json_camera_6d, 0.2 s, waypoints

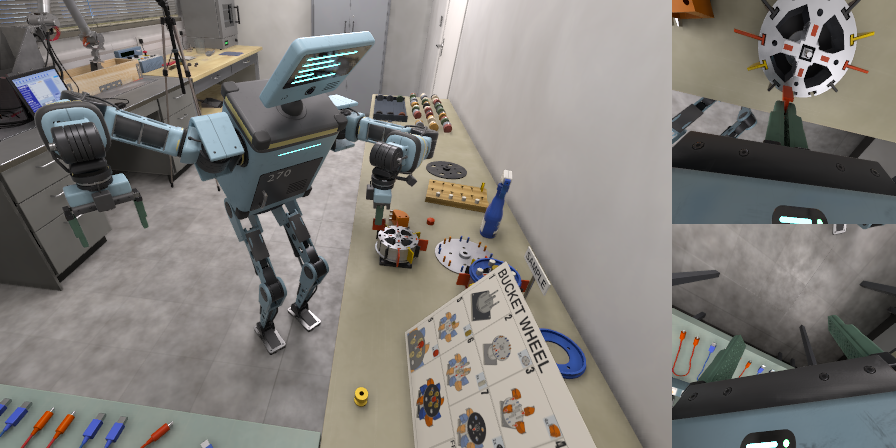R -498 16 774, -3 82 57, 77 -34 54, 110. L 131 -13 1055, -3 82 57, -8 57 -82, 3. Base. Camera 708, 3 -82 -57
{"right": {"position": [-0.498, 0.016, 0.774], "rotation": [-0.636, -0.454, 0.623, 0.771, -0.338, 0.540], "gripper": 0.110}, "left": {"position": [0.131, -0.013, 1.055], "rotation": [0.996, 0.071, -0.050, -0.082, 0.565, -0.821], "gripper": 0.003}, "base": [0.000, 0.000, 0.000]}

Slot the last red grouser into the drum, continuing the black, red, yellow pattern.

{"right": {"position": [-0.498, 0.015, 0.774], "rotation": [-0.637, -0.454, 0.623, 0.770, -0.339, 0.540], "gripper": 0.110}, "left": {"position": [0.119, -0.002, 1.049], "rotation": [0.993, 0.089, -0.081, -0.116, 0.552, -0.825], "gripper": 0.000}, "base": [0.000, 0.000, 0.000]}
